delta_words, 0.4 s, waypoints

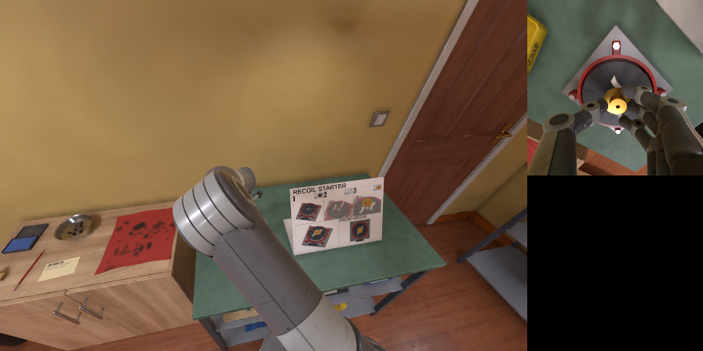R -77 759 513, 0 100 0, 71 0 -71, 32, tips 0 -24 175, 30 18 176, 0 31 179, -30 18 175. Base. Camera 851, 0 66 75, 100 0 0

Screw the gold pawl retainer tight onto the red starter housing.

R near 3 ccw 51 open 10t500493501i500511502m500501500r500511502 B500500500
